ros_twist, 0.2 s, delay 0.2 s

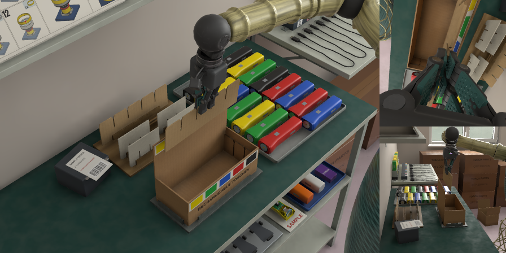R 637 116 1110, 9 1 -100, 99 7 9, 2. Base. Camera -190 893 2108, 54 -48 -69, -66 -75 -1

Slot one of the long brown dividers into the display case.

twist: {linear: {x: 0.000, y: 0.002, z: -0.179}, angular: {x: -0.02, y: 0.12, z: -0.01}}
gripper: {position: 0.000}
cmd_vel: {linear: {x: 0.000, y: 0.000}, angular: {z: 0.00}}
